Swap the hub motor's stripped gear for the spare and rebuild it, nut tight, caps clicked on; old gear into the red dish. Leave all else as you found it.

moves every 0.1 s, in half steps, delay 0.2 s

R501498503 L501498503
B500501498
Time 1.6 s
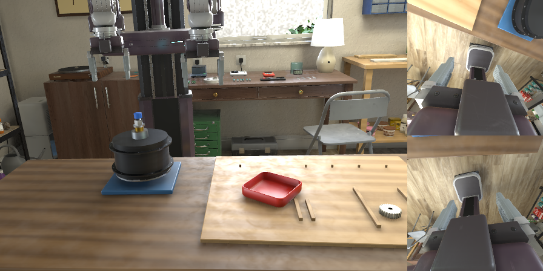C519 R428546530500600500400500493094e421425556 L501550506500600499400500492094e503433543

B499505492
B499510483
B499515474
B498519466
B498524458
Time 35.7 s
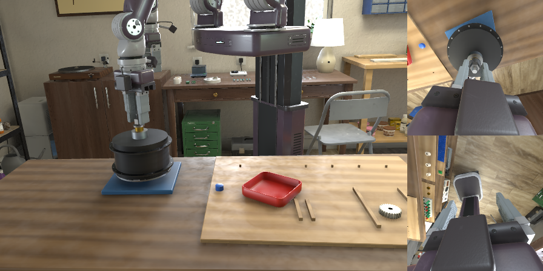C519 R455546573500600500456500590094e477425590 L458564464500600499425500566030e494452489

L502498501500612500500
L501498503502614501500
L501498503502614501500
L502498501500612500500
L502498501499612502500
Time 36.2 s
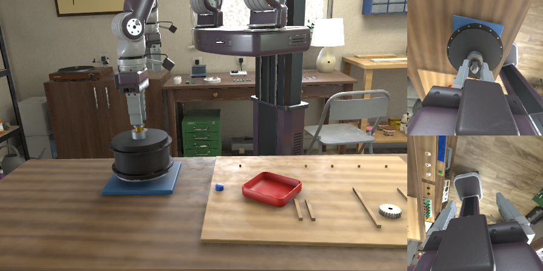C519 R455546573500600500456500590094e477425590 L458564464499600500519500598030e494452489

L502498501499614502500
L502498501500606500500
L502498501500566500500
L502498501500524500500
hold
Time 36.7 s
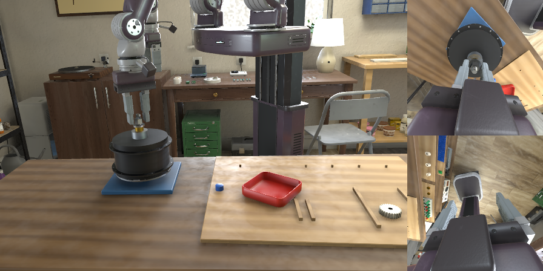C519 R455546573500600500456500590094e477425590 L458564464500600500594500534030e494452489

L502498501500500500470
hold
hold
hold
L503498502500492500500
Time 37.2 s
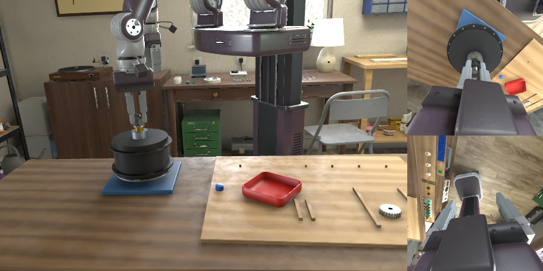C519 R455546573500600500456500590094e477425590 L458564464500600501597500524019e494452489

L503498502500452500500
L503498502500410500500
L503498502500392500500
L503498502498388499500
L503498502498388499500
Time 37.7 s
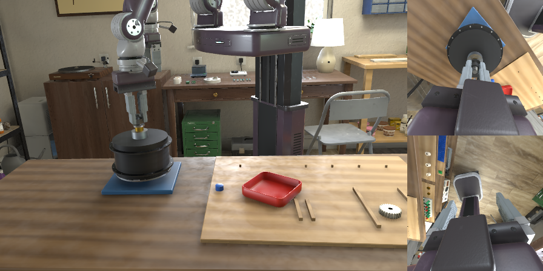C519 R455546573500600500456500590094e477425590 L458564464500600501583500555018e494452489

L503498502500388500500
L503498502500388500500
L503498502501388498500
L503498502501386498500
L503498502499386497500
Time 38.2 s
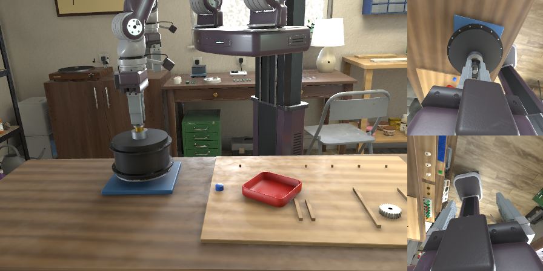C519 R455546573500600500456500590094e477425590 L458564464499600500495500600018e494452489

L503498502501388498500
L502498504500388500500
L502498504498386499500
L502498504501386498500
L502498504501388498500
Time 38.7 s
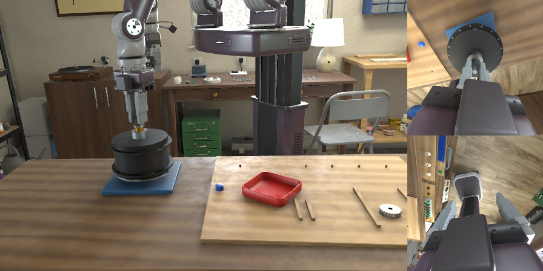C519 R455546573500600500456500590094e477425590 L458564464500600499411500545018e494452489

L502498504500388500500
L502498504500388500500
L502498504501388498500
L502498504501386498500
L502498504499394497512
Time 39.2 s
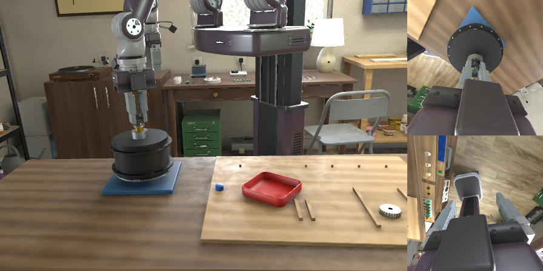C519 R455546573500600500456500590094e477425590 L458564464500600500416500446018e494452489

L502498504501434498500
L501498503500476500500
hold
hold
hold
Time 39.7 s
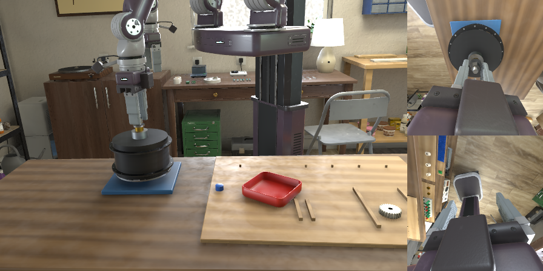C519 R455546573500600500456500590094e477425590 L458564464500600500473500404030e494452489

L502498501500546500500
L502498501500592500500
L502498501500612500500
L502498501502614501500
L502498501502614501500
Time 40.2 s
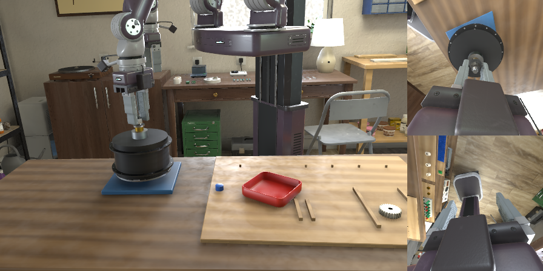C519 R455546573500600500456500590094e477425590 L458564464501600500435500424030e494452489

L502498501500612500500
L502498501500612500500
L502498501500612500500
L502498501502612501500
Re500500500 L502498501502614501500e496496495
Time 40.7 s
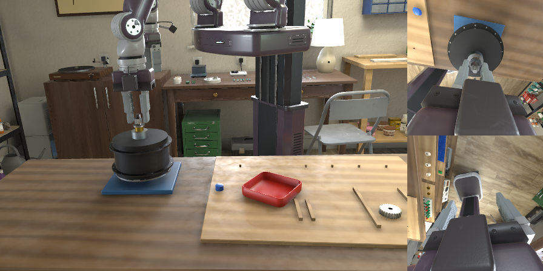C519 R455546573500600500456500590094e477425590 L458564464500600499402500519030e494452489

L502498501500614500500
L502498501499612502500
L501498503500612500500
L501498503500612500500
L502498501502614501500
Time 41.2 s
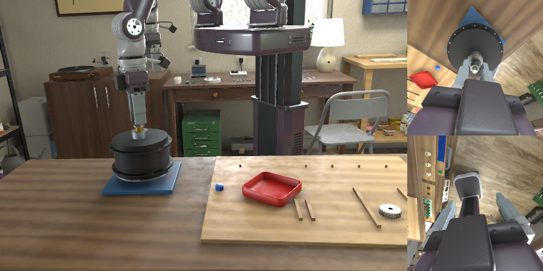C519 R455546573500600500456500590094e477425590 L458564464499600500467500594030e493451488

L502498501502612501500
L502498501500612500500
L502498501499614502500
L503498502499614502500
L503498502500604500500
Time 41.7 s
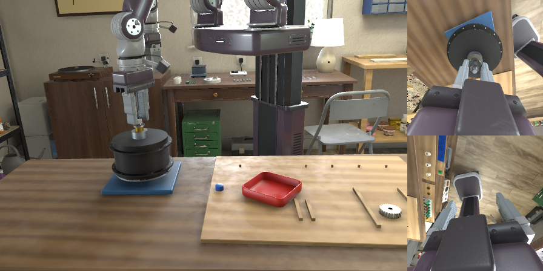C519 R455546573500600500456500590094e477425590 L458564464500600501565500576030e493452488

L502498501500566500500
hold
hold
L501498503500500500470
hold
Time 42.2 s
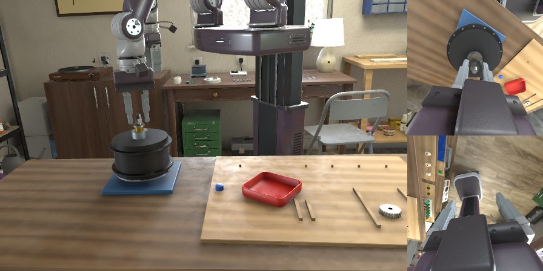C519 R455546573500600500456500590094e477425590 L458564464500600500597500524030e493452488

hold
hold
L502498501500492500500
L502498501500452500500
L502498501500410500500
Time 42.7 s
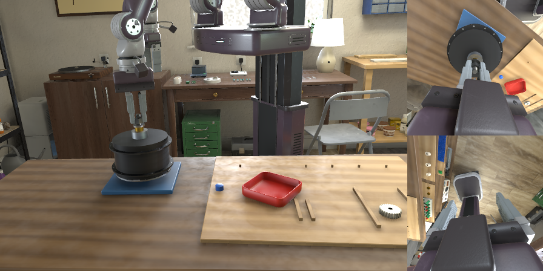C519 R455546573500600500456500590094e477425590 L458564464500600501597500525019e493452488

L502498501500392500500
L503498502498388499500
L503498502498388499500
L503498502501388498500
L503498502501388498500
